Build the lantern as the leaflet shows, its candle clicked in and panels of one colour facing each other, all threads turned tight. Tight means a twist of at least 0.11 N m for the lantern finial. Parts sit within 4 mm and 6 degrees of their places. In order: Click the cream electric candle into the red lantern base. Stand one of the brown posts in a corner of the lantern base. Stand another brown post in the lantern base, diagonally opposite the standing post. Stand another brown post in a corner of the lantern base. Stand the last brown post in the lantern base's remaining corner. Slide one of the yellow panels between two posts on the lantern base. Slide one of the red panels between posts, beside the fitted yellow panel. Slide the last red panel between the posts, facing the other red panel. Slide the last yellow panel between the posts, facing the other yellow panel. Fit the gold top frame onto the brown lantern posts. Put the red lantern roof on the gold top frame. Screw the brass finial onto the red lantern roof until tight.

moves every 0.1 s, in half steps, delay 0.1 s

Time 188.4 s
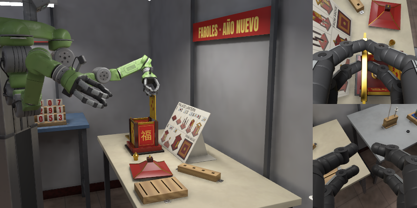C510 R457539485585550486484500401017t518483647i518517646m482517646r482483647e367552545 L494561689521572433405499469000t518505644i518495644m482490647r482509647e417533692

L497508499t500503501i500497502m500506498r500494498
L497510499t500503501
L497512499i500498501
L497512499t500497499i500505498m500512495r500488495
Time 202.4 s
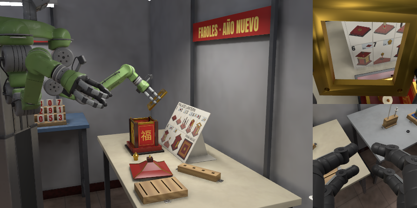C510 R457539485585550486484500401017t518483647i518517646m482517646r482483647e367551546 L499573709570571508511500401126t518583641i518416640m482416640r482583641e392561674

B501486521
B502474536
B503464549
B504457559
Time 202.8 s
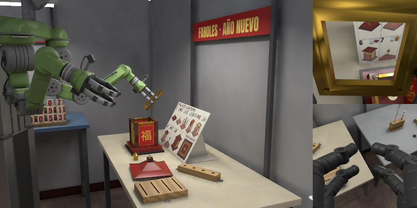C510 R466538489586550492491499400017t518483647i518517646m482517646r482483647e370551542 L492574714569571513519499402126t518583641i518416640m482416640r482583641e388561672

B505451567
B505448573
B505448574
B506449572
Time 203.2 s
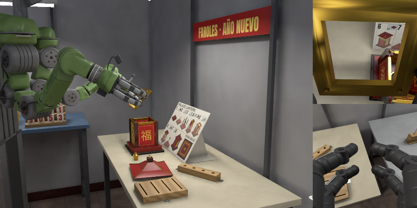C510 R489539493586550510511500401017t518483647i518517646m482517646r482483647e384551529 L468573720565571527538500408126t518583641i518416640m482416640r482583641e376561659

B505453567
B504459559
B503467547
B502476534
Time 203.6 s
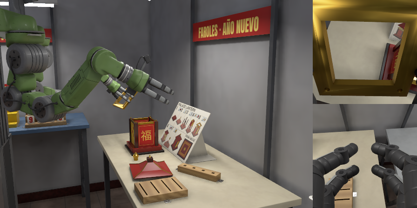C510 R510539504582550526530500405017t518483647i518517646m482517646r482483647e400551519 L447573723559571539555500416126t518583641i518416640m482416640r482583641e367561645

B501487519
hold
hold
hold
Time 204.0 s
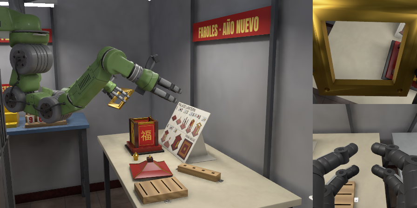C510 R515539508581550530535500406017t518483647i518517646m482517646r482483647e406551516 L441573723557571542559500419126t518583641i518416640m482416640r482583641e364561640

hold
hold
hold
L519502478493504510500
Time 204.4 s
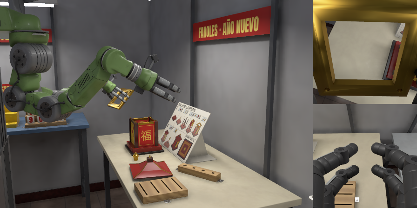C510 R514539509581550530535500406017t518483647i518517646m482517646r482483647e406551516 L441573724557571541559500419126t518583641i518416640m482416640r482583641e364561640

L536510463487508519500
L548514456484512523500
L552516451483514525500
L553514449482514528500
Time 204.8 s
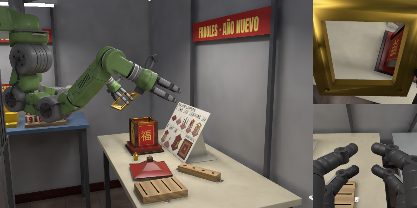C510 R515539508581550530534500406017t518483647i518517646m482517646r482483647e406551516 L449576716549581531554500416126t518583641i518416640m482416640r482583641e370557643

L555514448482512528500
L554514446485512529500
L554516446485514529500
L555516448487514528500
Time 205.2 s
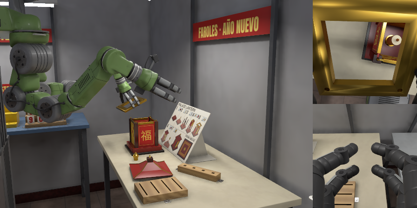C510 R515539508581550530534500406017t518483647i518517646m482517646r482483647e406551516 L461580704532593517545500411126t518583641i518416640m482416640r482583641e382548647

L553516449487512528500
L553520449487512528500
L552524451487514528500
Re502498499 L545528455489512525500e575468509
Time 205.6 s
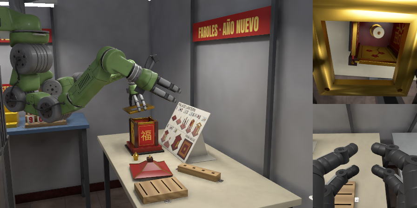C510 R515539508581550530534500406017t518483647i518517646m482517646r482483647e406551516 L472585693512599504537500407126t518583641i518416640m482416640r482583641e397537650

L538530463493508519500
L524532476496506511500
L512526488
L501516493
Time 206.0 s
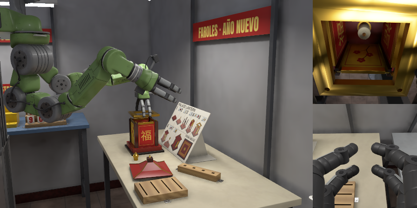C510 R515539508581550530534500406017t518483647i518517646m482517646r482483647e406551516 L479592686499600499531500405126t518583641i518416640m482416640r482583641e410532651

hold
hold
hold
L498498501
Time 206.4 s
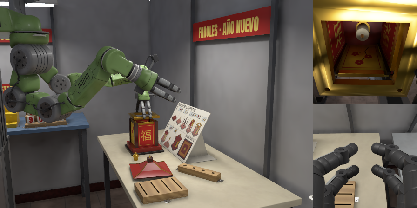C510 R514539508581550530535500406017t518483647i518517646m482517646r482483647e406551516 L479594686500600499531499405126t518583641i518416640m482416640r482583641e411533651

hold
L496498502
L497498504
Lt500467508m500560508
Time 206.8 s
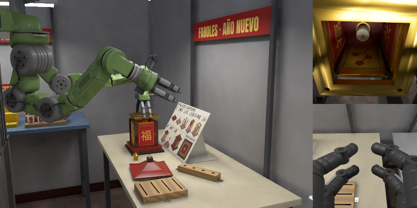C510 R515539508581550530535500406017t518483647i518517646m482517646r482483647e406551516 L480594686500600499531499405126t518583641i518416640m482416640r482583641e411533651

hold
Le500510500
hold
Re496492502 L496500500
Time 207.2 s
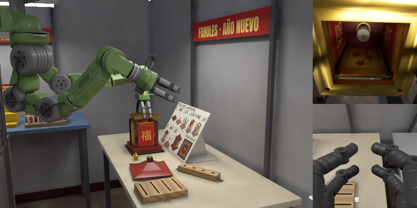C510 R515539508581550530535500406017t518483647i518517646m482517646r482483647e406551516 L480594686500600499531499405126t518583641i518417641m482417640r482583641e411533651

L490502502
L490504502
L491508500
L497504499
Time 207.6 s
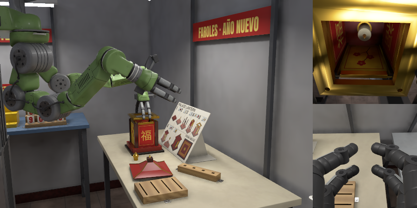C510 R515539508581550530534500406017t518483647i518517646m482517646r482483647e405550517 L479595687500600499531499405126t518583641i518417641m482417640r482583641e410534651

L497504499
hold
hold
hold
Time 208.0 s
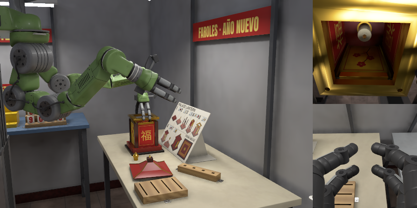C510 R515539508581550530535500406017t518483647i518517646m482517646r482483647e405550517 L479596687500600499531499405126t518583641i518417641m482417640r482583641e410535651

hold
hold
hold
L496498497
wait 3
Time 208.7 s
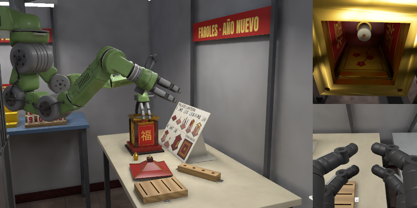C510 R515539508581550530535500406017t518483647i518517646m482517646r482483647e405550517 L478596686500600499531499405126t518583641i518417641m482417640r482583641e410535651

hold
L496500500
L497504499
L498506501
L497508499
L497506499
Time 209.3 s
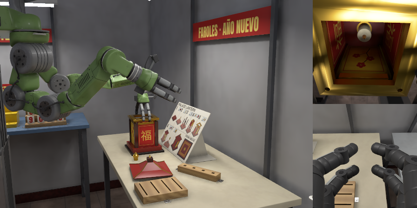C510 R515539508581550530535500406017t518483647i518517646m482517646r482483647e405550517 L478598687500600499531499405126t518583641i518417641m482417640r482583641e410535651

L497506499
L497504499
L497506499
L496504500
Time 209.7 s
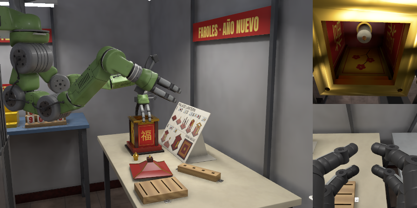C510 R515539508581550530535500406017t518483647i518517646m482517646r482483647e405550517 L478599686500600499531499405126t518583641i518417641m482417640r482583641e410536651

L496502500
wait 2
Lt500483506i500529509m500530509r500471509
Lt500499500i500500501m500500501r500500501
Lt500501499i500499499m500499499r500501499
Lt500501499i500499499m500499499r500501499
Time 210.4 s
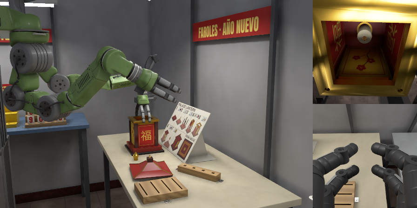C510 R515539508581550530535500406017t518483647i518517646m482517646r482483647e405550517 L478600687500600500531500405126t518584640i518415640m482415640r482585640e410537651

L497500499t500502499i500499499m500499499r500501499
Lt500502499i500498499m500498499r500502499
Lt500509493i500491494m500491494r500509494
Lt500510491i500487491m500487491r500513491
Lt500508494i500491494m500490494r500509494
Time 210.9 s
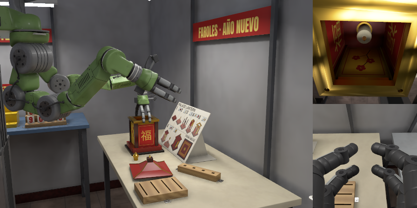C510 R515539508581550530535500406017t518483647i518517646m482517646r482483647e405550517 L478600686500600499531499405126t518589637i518411637m482411637r482589638e410537651

Lt500503498i500497498m500497498r500503498
L497492499
L497484499
L497472499
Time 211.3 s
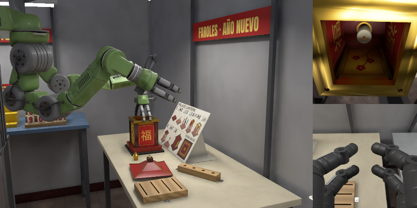C510 R515539508581550530535500406017t518483647i518517646m482517646r482483647e405550517 L478600686500600499531499405126t518596631i518403632m482403632r482597632e410536651

L497458499
Re502498499 L497446499e505486502
L497444499e504484500
L498458501e504482500
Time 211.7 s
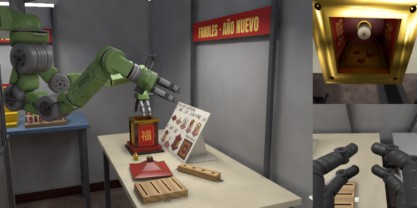C510 R515539508581550530535500406017t518483647i518517646m482517646r482483647e405550517 L478592686500600499531499405126t518596631i518403632m482404632r482597632e410534651

L498478501e504486500
Re504506498 L496496500e504496503
Le502498499
hold
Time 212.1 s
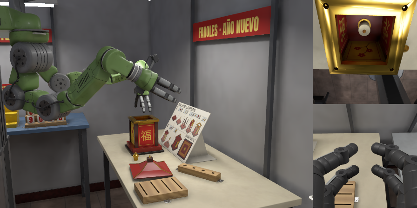C510 R515539508581550530534500406017t518483647i518517646m482517646r482483647e405550517 L478586686500600499531500405126t518596631i518403632m482404632r482597632e410531651

hold
Lt500499501i500502501m500501501r500499501
Lt500494506i500507505m500506505r500493505
Lt500486511i500514510m500514510r500486510
Lt500481513i500519512m500519512r500481512
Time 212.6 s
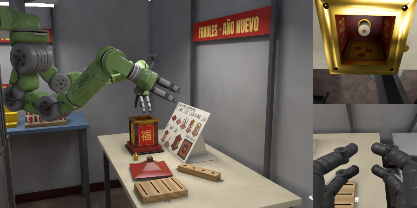C510 R515539508581550530535500406017t518483647i518517646m482517646r482483647e405550517 L478586686500600499531499405126t518595633i518405633m482405634r482595633e410531651

Lt500484510i500517510m500517510r500483510
hold
Lt500496502
hold
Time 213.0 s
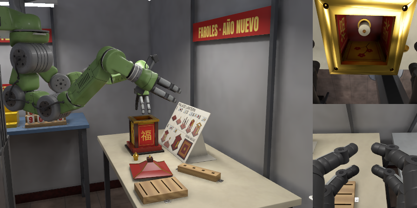C510 R515539508581550530535500406017t518483647i518517646m482517646r482483647e405550517 L478586686500600499531499405126t518576646i518424645m482424646r482576645e410531651

hold
L498492486503500492500
L499486470506500484500
L498488461508500474500
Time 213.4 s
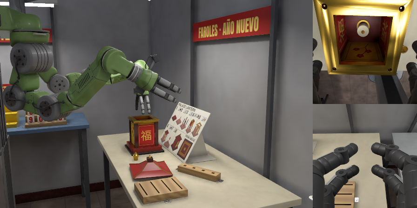C510 R515539508581550530535500406017t518483647i518517646m482517646r482483647e405550517 L479585685504600501531500405126t518574647i518426646m482426647r482574646e409532650

L496492462509500467500
L496496462510502464500
L498496461513502465500
L498498457513502465500
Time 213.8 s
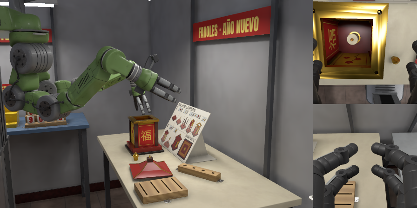C510 R514539508581550530535500406017t518483647i518517646m482517646r482483647e405550517 L479584677527596508530500405126t518574647i518426646m482426647r482574646e397544642

L500498452510502464500t500497500i500503500m500503500r500497500
L500500447510502464500t500492500i500509500m500509500r500491500
L500500438510502464500t500489500i500512500m500512500r500488500
L500502420509502467500t500490500i500512500m500511500r500488500
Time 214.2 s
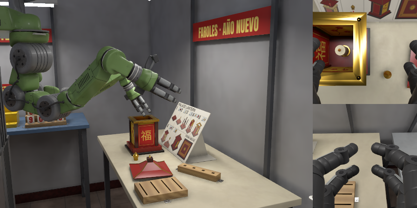C510 R515539508581550530535500406017t518483647i518517646m482517646r482483647e405550517 L480583666551585516529500404120t518568647i518432647m482432647r482568647e383557632

L504506403507504472500t500492500i500512500m500511500r500488500
L507512395503504483500t500494500i500512500m500511500r500488500
L508520395501504493500t500495500i500512500m500511500r500488500
L508530399500504500500t500494500i500512500m500511500r500488500
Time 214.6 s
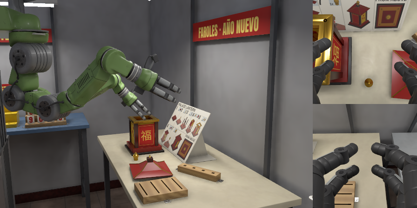C510 R514539508581550530534500406017t518483647i518517646m482517646r482483647e405550517 L482584645564574518527500404095t518558647i518447647m482446647r482553647e371565624

L507536402500504500500t500493500i500512500m500511500r500488500
L506544404500506500500t500492500i500512500m500511500r500488500
L505550407499506503500t500491500i500512500m500511500r500488500
L506552409497504504500t500491500i500512500m500512500r500488500
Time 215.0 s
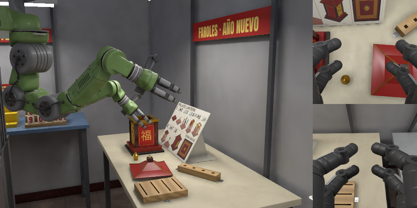C510 R515539508581550530534500406017t518483647i518517646m482517646r482483647e405550517 L484593624565575516524501403072t518549647i518461647m482459647r482539647e369567619

L505556412497504504500t500491500i500505500m500511500r500495500
L507558415499504498500t500491500i500505500m500505500r500495500
L508558423502504495500t500489500m500504500
L508556437502504490500t500497499i500506499m500506499r500494499
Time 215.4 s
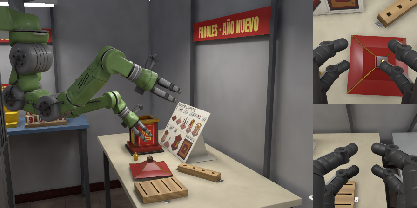C510 R515539508581550530534500406017t518483647i518517646m482517646r482483647e405550517 L486606605564575515522501402052t518538647i518469647m482469647r482531647e371569615

L507552453501504488500t500487497i500522494m500522494r500478494
L507546472500502491500t500496500i500499500m500501500r500500499
L508538488t500489498i500509497m500509497r500491497
L505520496t500501501i500489502m500489502r500511502
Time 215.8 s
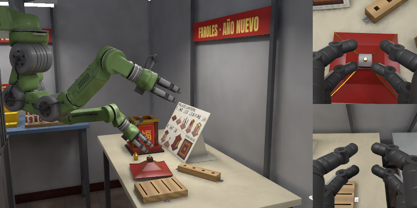C510 R515539508581550530534500406017t518483647i518517646m482517646r482483647e405550517 L489616596569571515520501402032t518528646i518479645m482480645r482520644e372572612

L500506500r500508502
Li500491502m500491502
hold
hold
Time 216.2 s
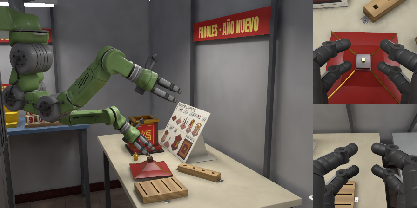C510 R515539508581550530535500406017t518483647i518517646m482517646r482483647e405550517 L489618596569571514520500402040t518528646i518472646m482472646r482528646e373572612

Lt500501500
L499498503
hold
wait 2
L502514504499502498500
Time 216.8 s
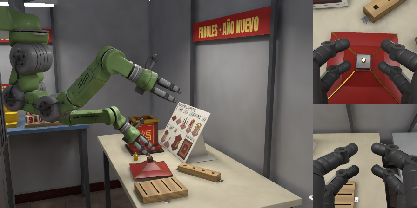C510 R515539508581550530535500406017t518483647i518517646m482517646r482483647e405550517 L489618596569571514520500402042t518529646i518471646m482471646r482529646e373572612

L507528506
L510536507
L509534505
L506528504
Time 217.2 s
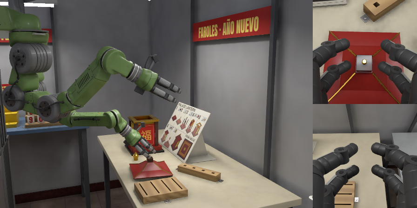C510 R515539508581550530534500406017t518483647i518517646m482517646r482483647e405550517 L491623597570570514519500402042t518529646i518471646m482471646r482529646e374573612

L504520503
L501510502
hold
hold
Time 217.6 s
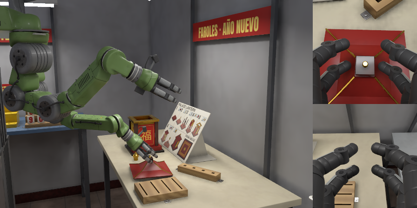C510 R515539508581550530535500406017t518483647i518517646m482517646r482483647e405550517 L493628597570571514519500402042t518529646i518471646m482471646r482529646e376574612

Lt500498500i500502500m500502500r500498500
Lt500492500i500508500m500508500r500492500
Lt500489500i500511500m500512500r500488500
Lt500497500i500502500m500501500r500498500
Lt500487495i500519493m500519493r500481493
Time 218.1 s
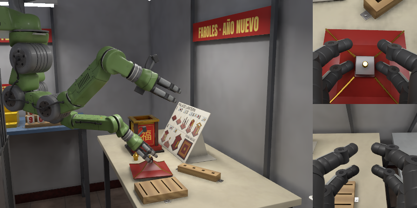C510 R515539508581550530535500406017t518483647i518517646m482517646r482483647e405550517 L493628597570570514519500402029t518522646i518477646m482477647r482523646e376574612

Lt500472486i500540478m500540477r500459477
Lt500458472i500554456m500555454r500445454
Lt500467475i500542461m500557448r500443448
Lt500473481i500534472m500553457r500447457
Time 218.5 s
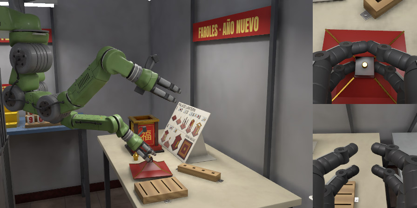C510 R515539508581550530535500406017t518483647i518517646m482517646r482483647e405550517 L493628597570570514519500402000t518507641i518498638m482481645r482519645e376574612

Lt500479486i500527480m500548466r500452466
Lt500485490i500520487m500542474r500458474
Lt500491494i500513492m500535481r500465481
Lt500498498i500504498m500527488r500473488
Lt500504500i500495502m500518493r500482493
Lt500510503i500486506m500509498r500491498
Lt500513504i500482507m500503500r500497500
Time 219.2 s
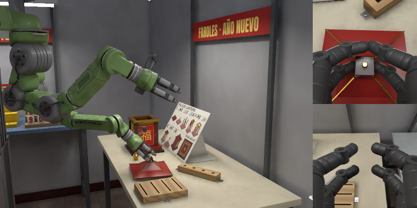C510 R515539508581550530535500406017t518483647i518517646m482517646r482483647e405550517 L493628597570570514519500402000t518511641i518496639m482481646r482519646e376574612

Lt500502501i500497501m500515495r500485495
Lt500477488i500529481m500540476r500460476
L498500501t500460473i500549457m500556452r500444452
Lt500466474i500542460m500557447r500443447
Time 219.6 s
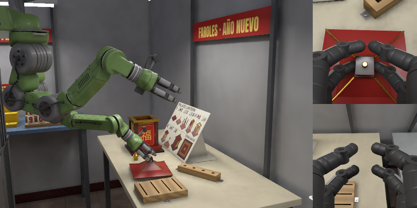C510 R515539508581550530535500406017t518483647i518517646m482517646r482483647e405550517 L493628597570570514519500402000t518508640i518497638m482481646r482519646e376574612

Lt500476483i500531475m500553456r500447456
Lt500482488i500524483m500548465r500451465
Lt500488492i500518489m500543473r500457473
Lt500493496i500510495m500536481r500464481
Lt500499499i500502499m500528487r500472487
Lt500505502i500493504m500519493r500481493
Lt500512504i500485507m500509497r500491497
